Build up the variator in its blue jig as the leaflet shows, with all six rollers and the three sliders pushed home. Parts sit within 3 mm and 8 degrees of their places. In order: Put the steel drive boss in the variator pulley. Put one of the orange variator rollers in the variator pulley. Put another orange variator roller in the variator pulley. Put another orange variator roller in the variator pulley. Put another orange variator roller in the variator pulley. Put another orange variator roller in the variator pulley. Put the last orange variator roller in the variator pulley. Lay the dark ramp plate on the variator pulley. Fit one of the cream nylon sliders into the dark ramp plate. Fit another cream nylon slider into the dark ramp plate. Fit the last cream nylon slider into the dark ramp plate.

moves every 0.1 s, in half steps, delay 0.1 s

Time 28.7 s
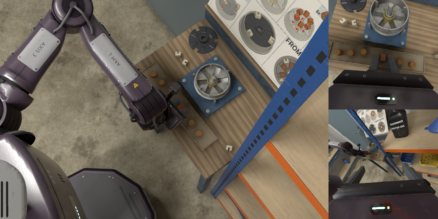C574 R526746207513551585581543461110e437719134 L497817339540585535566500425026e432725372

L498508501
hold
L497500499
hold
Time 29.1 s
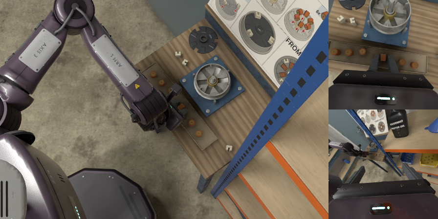C574 R526746207513551585581543461110e437719134 L497819340540585535566500425022e433726371

hold
hold
hold
L502470504500504500500
L508440507499508503500
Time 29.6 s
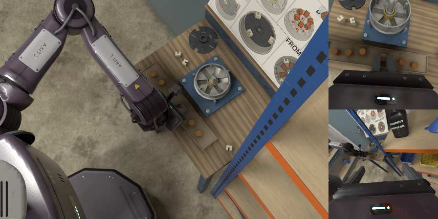C574 R526746207514551585581543461110e437719134 L497819339540585535565500424014e433727371

L527432520498516508500
L545442528495526512500
L555456534493530513500
L558466535493532515500
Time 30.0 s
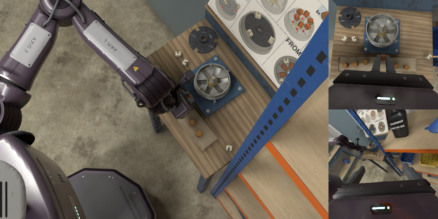C574 R526746207514551585581543461110e437719134 L505805344539588527553502415014e428720374

L558470535493534515500
L557470533494534515500
L555472534494534515500
L553476535493532513500e539482472
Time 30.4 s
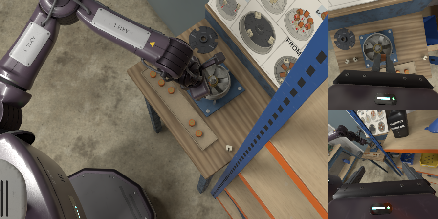C574 R526746207514551585581543461110e437719134 L518799352533594512530502405014e429716373

L548494533494528510500
L540516528496522509500
L526528518498512505500
L512530509
